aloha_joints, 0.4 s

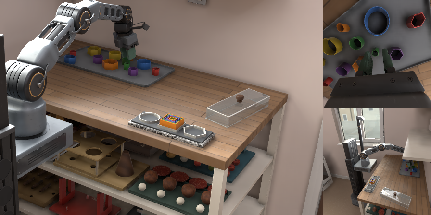R joints -4 58 48 -7 60 25, 723 29 73, 25 -9 -96, -31 -95 0, 28. Torso joints 469. Base. Camera -1088 -1094 827, 80 42 -42, 49 -87 7
[-0.072, 1.005, 0.839, -0.120, 1.052, 0.438, 0.29, 0.469, 0.000, 0.000, 0.000]

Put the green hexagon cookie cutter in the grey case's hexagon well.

[-0.083, 1.047, 0.782, -0.123, 1.062, 0.456, 0.29, 0.469, 0.000, 0.000, 0.000]
